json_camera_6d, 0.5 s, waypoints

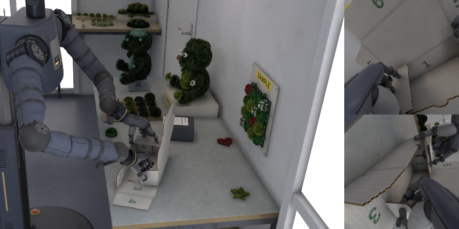R -95 245 1746, 50 79 35, 8 -44 89, 0, tips 14 37 106, 19 51 106, 6 45 59, -10 43 56, -22 42 51. L -113 118 1892, 23 88 42, -97 18 14, 64, tips 15 8 123, 15 -98 125, 6 -44 74, -10 -40 66, -22 -39 60. Base. Camera 1038, 7 -89 -45
{"right": {"position": [-0.095, 0.245, 1.746], "rotation": [-0.863, 0.417, 0.286, 0.083, -0.441, 0.893], "gripper": 0.000, "thumb": [0.014, 0.037, 0.106], "index": [0.019, 0.051, 0.106], "middle": [0.006, 0.045, 0.059], "ring": [-0.010, 0.043, 0.056], "little": [-0.022, 0.042, 0.051]}, "left": {"position": [-0.113, 0.118, 1.892], "rotation": [-0.048, 0.445, -0.894, -0.973, 0.182, 0.143], "gripper": 0.064, "thumb": [0.015, 0.008, 0.123], "index": [0.015, -0.098, 0.125], "middle": [0.006, -0.044, 0.074], "ring": [-0.010, -0.040, 0.066], "little": [-0.022, -0.039, 0.060]}, "base": [0.000, 0.000, 0.000]}

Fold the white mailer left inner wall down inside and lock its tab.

{"right": {"position": [-0.101, 0.262, 1.756], "rotation": [-0.877, 0.399, 0.270, 0.074, -0.442, 0.894], "gripper": 0.001, "thumb": [0.021, 0.059, 0.092], "index": [0.023, 0.037, 0.095], "middle": [0.007, 0.044, 0.063], "ring": [-0.010, 0.044, 0.055], "little": [-0.021, 0.041, 0.052]}, "left": {"position": [-0.102, 0.131, 1.903], "rotation": [-0.086, 0.445, -0.891, -0.994, 0.020, 0.106], "gripper": 0.048, "thumb": [0.015, 0.001, 0.125], "index": [0.015, -0.098, 0.125], "middle": [0.007, -0.044, 0.074], "ring": [-0.010, -0.040, 0.066], "little": [-0.021, -0.039, 0.060]}, "base": [0.000, 0.000, 0.000]}
